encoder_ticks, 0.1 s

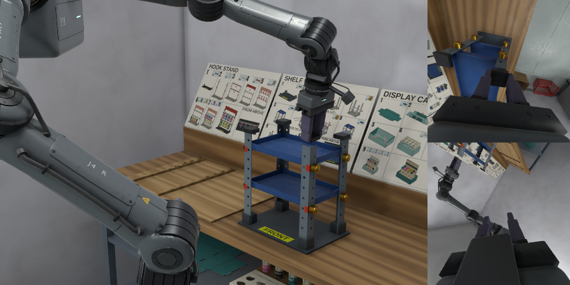R joints 15 63 -52 79 -62 70 128, 312 -283 340, -2 100 0, -73 -1 -68, 38. L joints 85 -1 -139 26 -70 32 -105, 645 239 342, -5 20 -98, -76 -64 -10, 34. Torso joints 771. Base. Camera 393 -1224 754, -1 96 -28, 100 0 -1
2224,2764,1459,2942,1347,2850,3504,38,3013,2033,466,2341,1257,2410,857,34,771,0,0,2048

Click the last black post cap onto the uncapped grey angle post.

2225,2763,1459,2942,1347,2850,3504,38,3015,2037,472,2347,1255,2404,858,0,771,0,0,2048
